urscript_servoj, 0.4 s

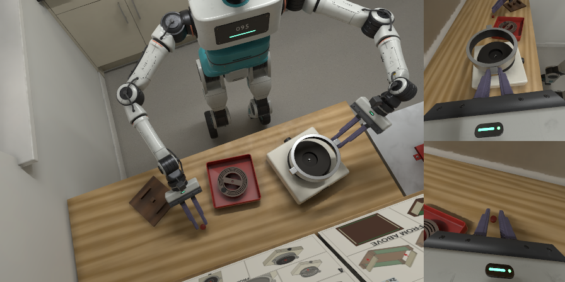R joints 72 50 -83 69 -110 25 15, 743 -336 53, 80 19 -58, 23 -97 -1, 26. L joints 81 52 -72 71 -61 71 -58, 602 227 159, 23 -68 -69, -95 -31 0, 21. Torso joints 363. Base. Camera 887 -204 1181, -38 -1 -93, 24 97 -10
servoj([1.2502, 0.8723, -1.4519, 1.2122, -1.9262, 0.4328, 0.2563]) # right
rq_move(204) # right
servoj([1.4102, 0.9091, -1.2650, 1.2390, -1.0571, 1.2398, -1.0195]) # left
rq_move(213) # left
set_torso([0.363])
set_base([0.000, 0.000, 0.0000])

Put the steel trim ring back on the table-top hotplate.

servoj([1.2503, 0.8721, -1.4520, 1.2121, -1.9280, 0.4332, 0.2579]) # right
servoj([1.3870, 0.9109, -1.2632, 1.2490, -1.0472, 1.2404, -1.0511]) # left
rq_move(255) # left
set_base([0.000, 0.000, 0.0004])
